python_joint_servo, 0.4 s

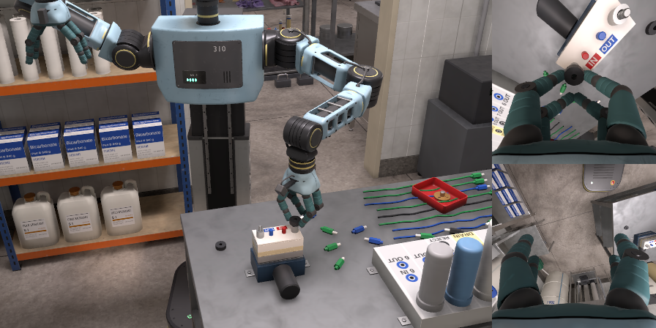R joints 167 58 -130 96 -51 115 123, 363 -330 490, 0 0 -100, 0 100 0, 112, tips 19 -66 131, 19 66 131, -19 66 131, -19 -66 131. L joints 79 47 -82 86 -98 90 -90, 533 248 146, 0 0 -100, -62 -78 0, 21, tips 18 19 130, 19 -19 131, -19 -6 126, -19 6 127. Torso joints 771. Base. Camera 1599 171 908, -86 -4 -50, -3 100 -2
right.servo_j([2.919, 1.014, -2.274, 1.679, -0.894, 2.015, 2.149])
right.gripper.move(0.112)
right.move_thumb(0.019, -0.066, 0.131)
right.move_index(0.019, 0.066, 0.131)
right.move_middle(-0.019, 0.066, 0.131)
right.move_ring(-0.019, -0.066, 0.131)
left.servo_j([1.377, 0.815, -1.426, 1.498, -1.703, 1.562, -1.566])
left.gripper.move(0.021)
left.move_thumb(0.018, 0.019, 0.130)
left.move_index(0.019, -0.019, 0.131)
left.move_middle(-0.019, -0.006, 0.126)
left.move_ring(-0.019, 0.006, 0.127)
torso.move(0.771)
base.move(0.000, 0.000, 0.000)

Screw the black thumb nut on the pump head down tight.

left.servo_j([1.399, 0.778, -1.445, 1.400, -1.693, 1.555, -2.603])
left.gripper.move(0.007)
left.move_thumb(0.018, 0.005, 0.125)
left.move_index(0.019, 0.004, 0.122)
left.move_middle(-0.019, 0.002, 0.123)
left.move_ring(-0.019, -0.002, 0.123)
